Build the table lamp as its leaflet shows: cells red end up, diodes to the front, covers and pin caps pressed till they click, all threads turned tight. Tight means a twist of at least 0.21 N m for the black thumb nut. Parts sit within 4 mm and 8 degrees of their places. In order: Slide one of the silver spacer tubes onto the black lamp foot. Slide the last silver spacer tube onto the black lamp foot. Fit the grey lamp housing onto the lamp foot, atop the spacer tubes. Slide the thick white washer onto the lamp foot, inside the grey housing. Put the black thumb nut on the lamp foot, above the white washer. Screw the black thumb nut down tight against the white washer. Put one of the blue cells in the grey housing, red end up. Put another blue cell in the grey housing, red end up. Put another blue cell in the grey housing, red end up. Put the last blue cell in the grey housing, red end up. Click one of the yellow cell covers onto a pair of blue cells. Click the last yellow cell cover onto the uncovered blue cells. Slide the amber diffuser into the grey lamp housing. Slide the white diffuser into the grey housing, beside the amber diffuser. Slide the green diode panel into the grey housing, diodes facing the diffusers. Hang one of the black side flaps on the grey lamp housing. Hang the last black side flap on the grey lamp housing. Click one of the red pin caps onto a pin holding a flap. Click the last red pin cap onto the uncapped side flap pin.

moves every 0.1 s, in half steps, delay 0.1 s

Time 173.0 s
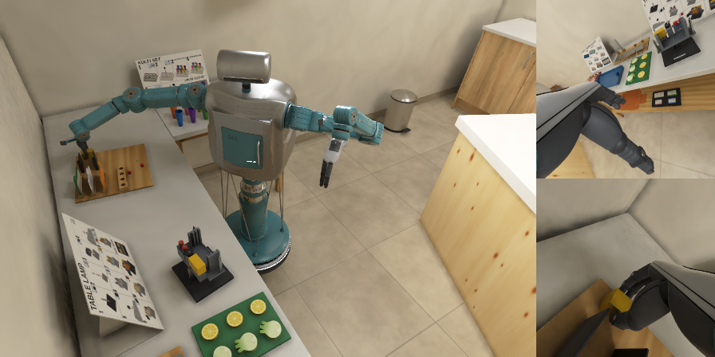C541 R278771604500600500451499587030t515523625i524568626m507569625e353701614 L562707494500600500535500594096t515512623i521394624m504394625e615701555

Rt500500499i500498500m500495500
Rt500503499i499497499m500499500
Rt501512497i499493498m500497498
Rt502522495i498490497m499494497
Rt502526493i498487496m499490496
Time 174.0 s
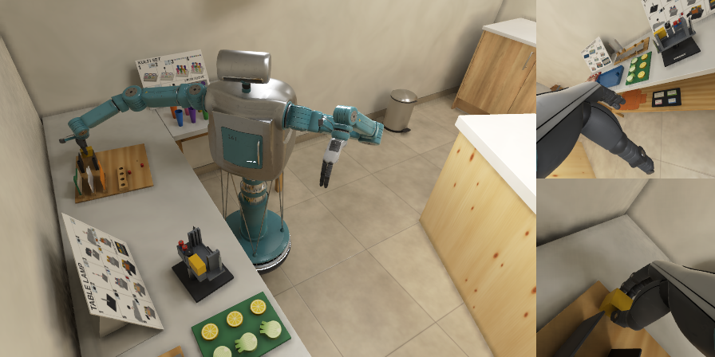C541 R278766604500600500451499587025t514525624i524565626m507566625e353698617 L562707494500600500535500594096t515512623i521394624m504394625e615701555

R500444500
R500444500
R500444500
R500450500
R500462500
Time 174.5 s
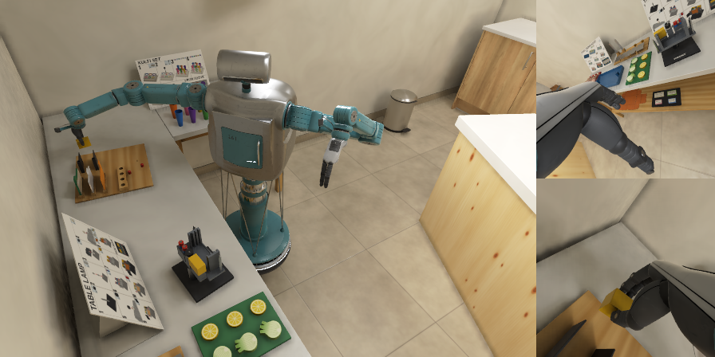C541 R278751604500600500451500587025t514525624i524565626m507566625e353694620 L562707494500600500535500594096t515512623i521394624m504394625e615701555

R500476500
Rt504524492m499490496
hold
hold
hold
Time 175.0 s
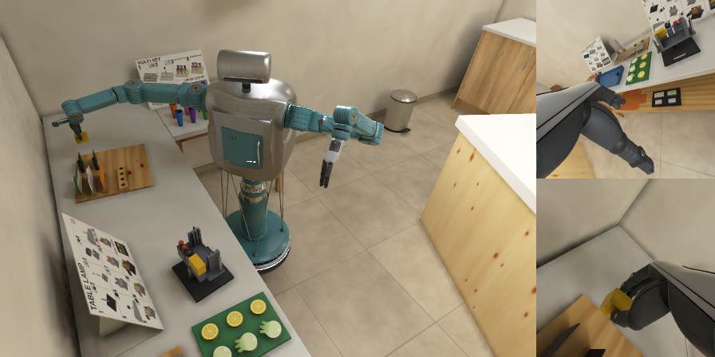C541 R278747604500600500451499587025t515525624i524565626m507566625e353694620 L562707494500600500535500594096t515512623i521394624m504394625e615701555

B501501499
B504507496
B511517491
B519528485
B526537480
